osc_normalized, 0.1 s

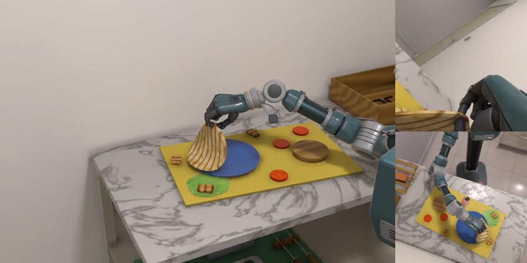R 723 -50 136, 52 29 -81, 34 79 51, 0, tips 17 36 107, 20 50 108, 6 44 68, -10 41 61, -21 40 55. Base. Camera -253 973 920, 62 -61 -49, -71 -70 -1

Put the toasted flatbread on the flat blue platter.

[-0.032, -0.062, -0.067, -0.026, 0.015, -0.002, 1.00, 0.000, 0.000, 0.000, 0.000, 0.000, 0.000, 0.000, 0.000, 0.000, 0.000, 0.000, 0.000, 0.000, 0.000, 0.000, 0.000, 0.000, 0.000]
